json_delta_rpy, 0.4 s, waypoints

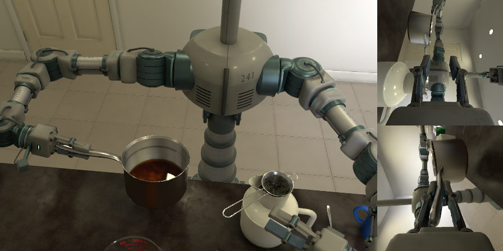R 357 -360 210, 4 98 -20, 10 -20 -98, 14. L 539 115 252, -51 -86 1, 0 0 100, 40. Base. Camera 930 -23 905, -70 -8 -71, -11 99 0

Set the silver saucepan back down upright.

{"right": {"position": {"x": -1.1, "y": 1.1, "z": -44.8}, "rotation": {"roll": 2.0, "pitch": 0.2, "yaw": 0.9}, "grip": 0.00}, "left": {"position": {"x": -0.7, "y": 0.6, "z": 0.9}, "rotation": {"roll": 0.0, "pitch": -0.1, "yaw": 0.0}}, "base": {"forward": 0.1, "left": 0.0, "turn_left": 0.0}}
